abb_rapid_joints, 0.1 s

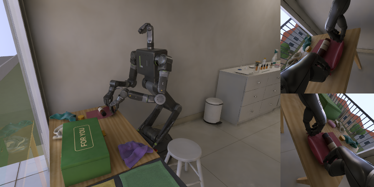R joints 2 16 -18 113 16 -70 -1, 399 -140 734, 0 0 -100, 91 41 0, 0, tips 17 48 120, 23 58 126, 4 54 124, -12 51 122, -27 53 109. L joints 22 17 -43 100 26 -65 0, 420 14 732, 0 0 -100, -70 71 0, 0, tips 16 -49 121, 19 -60 126, 4 -53 124, -12 -50 122, -27 -52 109. Torso joints 298. Base. Camera 1001 1274 1419, -53 -77 -35, -82 57 -1
T_ROB_R: MoveAbsJ [1.5,16.2,-18.1,113.0,15.9,-69.6,-0.7], vmax, fine, tool0;
T_ROB_R: g_MoveTo 0.0;
T_ROB_R: Set_thumb [16.9,48.3,120.3];
T_ROB_R: Set_index [23.5,57.8,125.8];
T_ROB_R: Set_middle [4.3,54.1,124.1];
T_ROB_R: Set_ring [-12.2,51.2,121.8];
T_ROB_R: Set_little [-27.0,52.9,109.3];
T_ROB_L: MoveAbsJ [21.5,17.1,-43.2,99.8,26.4,-64.7,-0.4], vmax, fine, tool0;
T_ROB_L: g_MoveTo 0.0;
T_ROB_L: Set_thumb [16.2,-49.3,120.7];
T_ROB_L: Set_index [19.1,-59.9,126.3];
T_ROB_L: Set_middle [4.0,-53.1,124.4];
T_ROB_L: Set_ring [-12.2,-50.0,121.8];
T_ROB_L: Set_little [-27.5,-52.4,109.5];
Set_torso [297.6];
Set_base [0.0,0.0,0.0];

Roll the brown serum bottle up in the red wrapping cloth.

T_ROB_R: MoveAbsJ [1.6,16.1,-18.1,112.7,16.0,-69.3,-0.8], vmax, fine, tool0;
T_ROB_R: Set_thumb [18.7,65.0,111.8];
T_ROB_R: Set_index [20.1,39.5,117.9];
T_ROB_R: Set_middle [4.4,48.2,121.1];
T_ROB_L: MoveAbsJ [21.6,17.1,-43.2,99.9,26.4,-64.8,-0.3], vmax, fine, tool0;
T_ROB_L: Set_thumb [18.9,-69.2,110.7];
T_ROB_L: Set_index [19.4,-39.2,118.2];
T_ROB_L: Set_middle [4.2,-46.2,121.4];
T_ROB_L: Set_ring [-12.2,-49.9,121.8];
T_ROB_L: Set_little [-27.5,-51.4,109.5];
